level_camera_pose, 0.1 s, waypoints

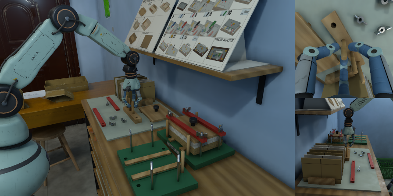R -95 423 1049, -1 100 -1, -80 0 60, 23, tips 0 -19 146, 17 10 146, -17 10 146. Base. Camera 513, -1 35 94, 100 4 0
R476606512499600499420500560023t500500500i500500500m500500500 B500500500

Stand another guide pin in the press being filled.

R476606512499600500420500560015t500504500i496498500m504498500
